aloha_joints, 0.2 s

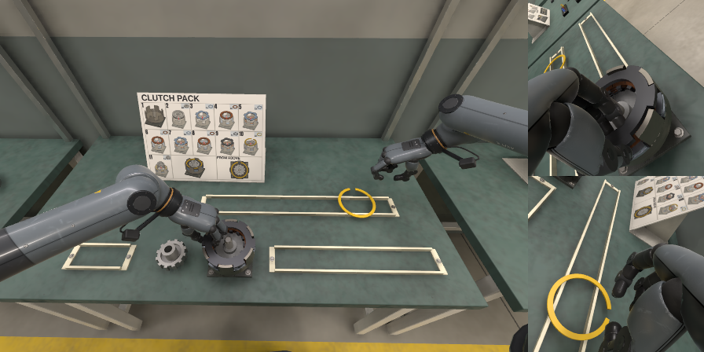R joints 55 85 -67 84 133 -62 -76, 547 -399 132, -1 1 -100, 30 95 0, 15, tips 17 24 108, 26 69 109, 6 44 75, -13 40 67. L joints 28 68 -45 128 91 -59 -44, 412 119 94, 1 -1 -100, 10 99 -1, 18, tips 16 -31 123, 25 -65 125, 6 -67 125, -14 -43 56. Torso joints 742. Base. Camera 129 -6 635, 67 -5 -74, -7 -100 0
[0.497, 1.192, -0.780, 2.241, 1.586, -1.033, -0.760, 0.19, 0.016, -0.031, 0.123, 0.025, -0.065, 0.125, 0.006, -0.067, 0.125, -0.014, -0.043, 0.056, 0.967, 1.490, -1.177, 1.468, 2.328, -1.076, -1.324, 0.16, 0.017, 0.024, 0.108, 0.026, 0.069, 0.109, 0.006, 0.044, 0.075, -0.013, 0.040, 0.067, 0.742, 0.000, 0.000, 0.000]

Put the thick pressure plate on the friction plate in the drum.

[0.484, 1.207, -0.775, 2.228, 1.641, -0.994, -0.814, 0.04, 0.021, -0.059, 0.112, 0.024, -0.048, 0.118, 0.006, -0.052, 0.118, -0.013, -0.042, 0.057, 0.970, 1.495, -1.176, 1.472, 2.330, -1.078, -1.322, 0.16, 0.017, 0.025, 0.108, 0.026, 0.069, 0.109, 0.006, 0.044, 0.075, -0.013, 0.040, 0.066, 0.740, 0.000, 0.000, 0.000]
